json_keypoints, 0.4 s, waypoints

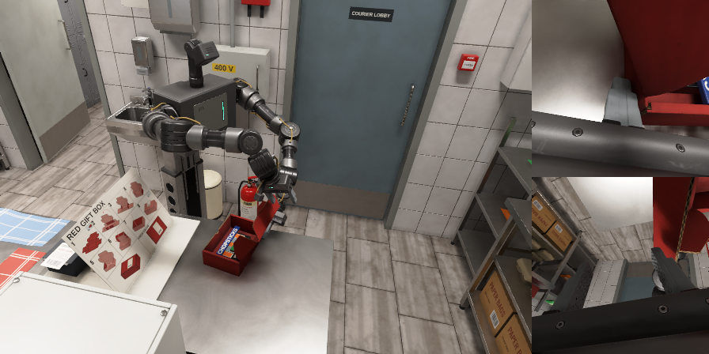R 677 -205 1169, 19 42 -89, -92 -23 -31, 74. L 583 -188 917, 9 -82 -57, -99 -11 0, 0. Base. Camera 1173 -1038 1930, -47 68 -57, 81 59 4
{"right": {"points": [654.4, -255.1, 1275.8, 720.4, -194.4, 1183.4, 634.0, -216.2, 1154.8]}, "left": {"points": [572.4, -89.6, 985.7, 572.9, -188.7, 917.2, 592.8, -186.6, 917.2]}, "base": [0.0, 0.0, 0.000]}

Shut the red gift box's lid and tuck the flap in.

{"right": {"points": [614.3, -260.7, 1264.3, 680.3, -200.0, 1171.9, 593.9, -221.7, 1143.3]}, "left": {"points": [571.6, -90.8, 986.3, 572.0, -189.5, 917.3, 591.9, -187.4, 917.3]}}
